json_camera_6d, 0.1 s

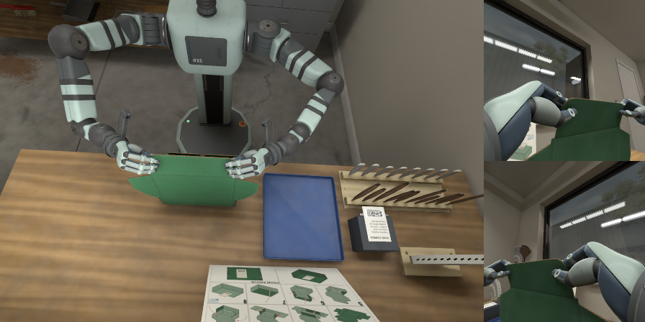R -221 2 624, 95 28 14, 3 36 -93, 0, tips 16 33 104, 17 45 106, 3 41 105, -10 38 102. L -34 11 634, -98 20 2, -5 -34 94, 0, tips 17 -33 103, 18 -45 106, 3 -40 104, -11 -39 102. Base. Camera 1687, 7 -41 -91
{"right": {"position": [-0.221, 0.002, 0.624], "rotation": [0.317, -0.889, -0.331, 0.033, 0.359, -0.933], "gripper": 0.000, "thumb": [0.016, 0.033, 0.104], "index": [0.017, 0.045, 0.106], "middle": [0.003, 0.041, 0.105], "ring": [-0.010, 0.038, 0.102]}, "left": {"position": [-0.034, 0.011, 0.634], "rotation": [-0.199, -0.918, -0.342, -0.047, -0.339, 0.939], "gripper": 0.000, "thumb": [0.017, -0.033, 0.103], "index": [0.018, -0.045, 0.106], "middle": [0.003, -0.040, 0.104], "ring": [-0.011, -0.039, 0.102]}, "base": [0.000, 0.000, 0.000]}

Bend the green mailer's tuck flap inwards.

{"right": {"position": [-0.221, 0.004, 0.643], "rotation": [0.308, -0.944, -0.114, 0.050, 0.135, -0.990], "gripper": 0.000, "thumb": [0.012, 0.041, 0.101], "index": [0.017, 0.038, 0.103], "middle": [0.004, 0.040, 0.104], "ring": [-0.010, 0.038, 0.102]}, "left": {"position": [-0.035, 0.013, 0.652], "rotation": [-0.210, -0.969, -0.131, -0.059, -0.122, 0.991], "gripper": 0.000, "thumb": [0.012, -0.040, 0.101], "index": [0.016, -0.033, 0.102], "middle": [0.004, -0.039, 0.103], "ring": [-0.011, -0.038, 0.102]}, "base": [0.000, 0.000, 0.000]}
